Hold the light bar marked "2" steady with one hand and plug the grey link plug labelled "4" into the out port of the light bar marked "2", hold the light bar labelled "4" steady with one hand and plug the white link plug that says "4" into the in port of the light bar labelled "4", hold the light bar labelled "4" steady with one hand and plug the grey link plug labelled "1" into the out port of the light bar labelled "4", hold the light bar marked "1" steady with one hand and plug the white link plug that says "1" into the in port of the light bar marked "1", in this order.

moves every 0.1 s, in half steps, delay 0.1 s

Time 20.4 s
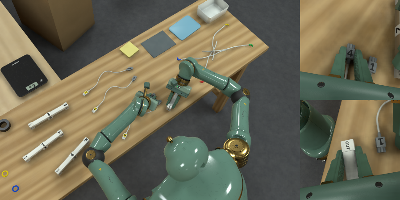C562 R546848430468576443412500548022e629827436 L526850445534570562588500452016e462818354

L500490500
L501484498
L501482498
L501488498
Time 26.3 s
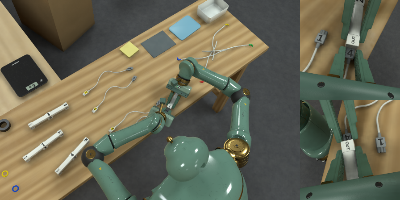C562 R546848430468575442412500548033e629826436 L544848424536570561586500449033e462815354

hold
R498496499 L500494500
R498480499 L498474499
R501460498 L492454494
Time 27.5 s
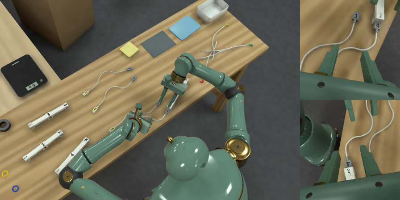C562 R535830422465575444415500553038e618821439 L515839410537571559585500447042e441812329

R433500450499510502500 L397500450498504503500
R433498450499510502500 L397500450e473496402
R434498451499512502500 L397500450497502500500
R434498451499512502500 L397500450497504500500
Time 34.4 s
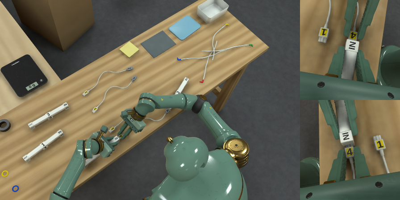C562 R487848388449573454433499574016e580837430 L482848384549575544567500425022e432816291

hold
hold
R496500492 L506500502
R499500494 L503500500
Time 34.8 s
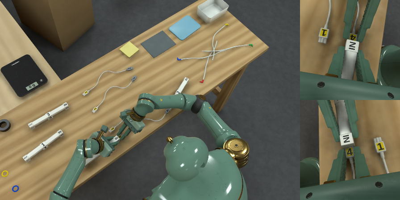C562 R487848388449573454433499574016e579837430 L483848384549575544566500425022e432816292

R502500497 L501500498
R503500500 L500500497
hold
hold
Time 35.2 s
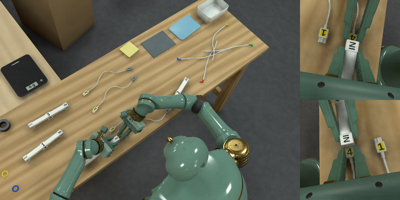C562 R487848388448572454432499574016e580838430 L483848384550574545566500425022e432817291

hold
R501500498501500498522 L501500498500500500520
hold
hold
hold
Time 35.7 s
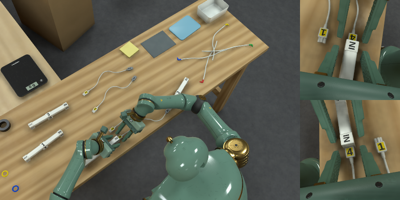C562 R487848387449572454432499574038e580838429 L483848384550574545566500425042e432817291

R501496498500502500500 L500494500
R507492501500506500500e506506499 L500478500
R516486502500512500500 L501456498
R526480505500518500500 L503434500
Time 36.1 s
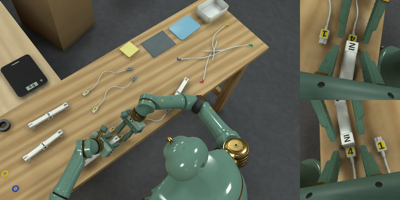C562 R488847388447572455435499576038e580838429 L482845384550574545566500425042e432816291

R531472506500522500500 L501422506
R533468506498524499500 L492438529500498500500
R533468506498524499504 L482466552500496500496
R532470508500522500500 L479504560500496500500
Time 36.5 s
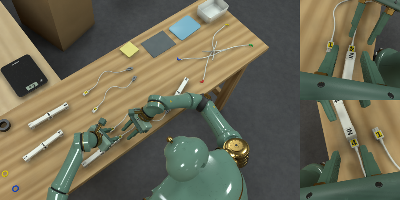C562 R494842389441572464448500585041e585837432 L481832388550574545567500426042e432811295

R528472507500520500500 L480532551500496500500
R520478503500516500500 L486538534
R514484501501510498500 L491530521
L497516510502498501500
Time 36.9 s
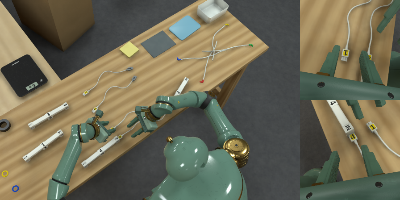C562 R499837390437572472460500592042e589835434 L478837397549574546569499427038e433813303

R503496500500502500500
hold
hold
L508512503500502500500
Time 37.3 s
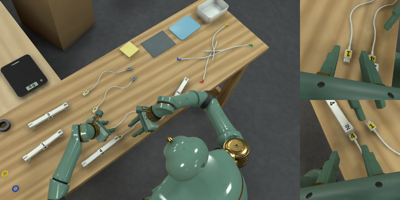C562 R500836391436572473461500592042e590834434 L477839398548574546569500428038e433814304

L514524508e501504508
L515536510500502500500
L511538506500502500500
L506536502
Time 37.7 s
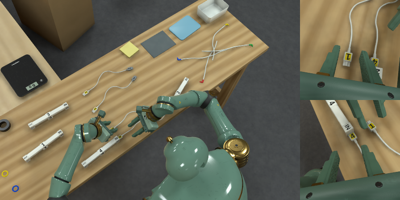C562 R500836391437573473461500592042e590834434 L480845400549574545568500427038e433815305

L503526502
L503516500
L501506498
L500502500
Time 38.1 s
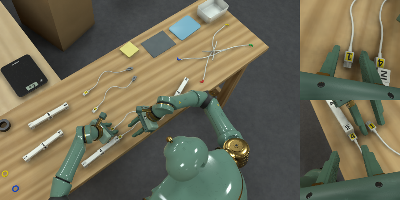C562 R500836391437573473461500592042e590834434 L480850400550574545568500426038e433818306

hold
hold
L501502498502500501462
hold
hold
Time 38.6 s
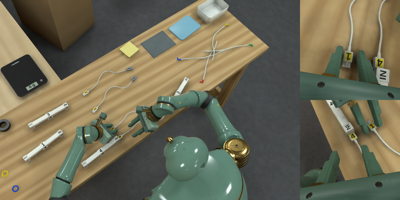C562 R500836390437573473461500592042e590834434 L481850400549574546568500426016e433818306

hold
hold
L499498502
L499492502
L500486500
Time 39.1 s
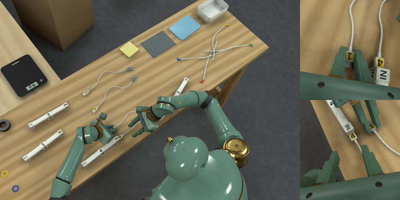C562 R500836391437573473461500592042e590834434 L480850400549574546568500426016e433818306

L501482498
hold
L500494500
hold
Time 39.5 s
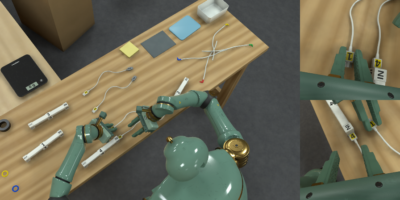C562 R500836391437573473461500592042e590834434 L480847400549574546568500426016e433817306

hold
L480498484
L458500467500498500500
L432500447498496499500
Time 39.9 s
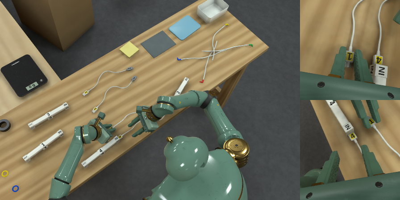C562 R500836391437572473461500592042e590834434 L477847399549574546568501427016e433817305

L417498437500494500500
L408498433500494500500
L409500431500496500500
L409500431497496500500
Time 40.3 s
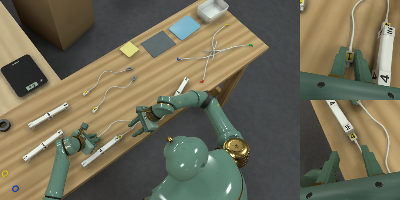C562 R500836391437572473461500592042e590834434 L460847386547574548571501429016e432817289

L408498433497494500500
L408498433500494500500
L408500433500494500500
L409500431500494500500
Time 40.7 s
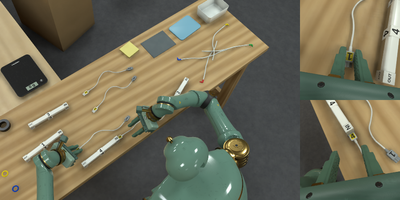C562 R500836391437572473461500592042e590834434 L440847372546574550574500432016e434816276

L409500431499494502500
L409500431499494502500
L408500433e505488484
L408500433498496499500
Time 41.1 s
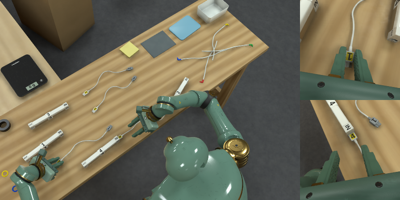C562 R500836391437572473461500592042e590834434 L424847359543574552576501435016e436815268

L409498434497494500500
L416504439499494502500
L427508448499494502500
L445514460
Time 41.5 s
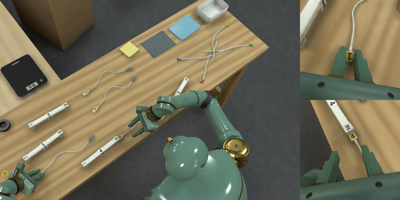C562 R500836391436572473461500592042e590834434 L405847346542574553578500438016e436813268

L464516474
L484512488
hold
hold
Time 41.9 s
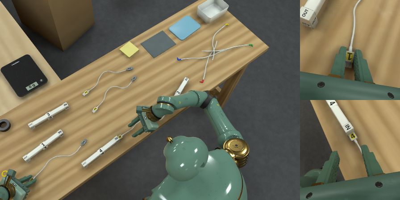C562 R500836391437572473461500592042e590834434 L396850340541574554579500439016e435814271

hold
L498502499499500502522
hold
hold
hold
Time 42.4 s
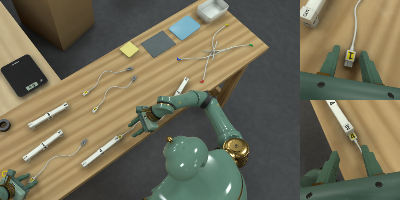C562 R500836391437573473461500592042e589834434 L396850340541574554579500439038e435814271

R489500491500498500500 L509496505500498500500
R470500477500492500500 L522486514
R445500460500488500500 L536474528500496500500
R424502445499484502500 L552466544500496500500
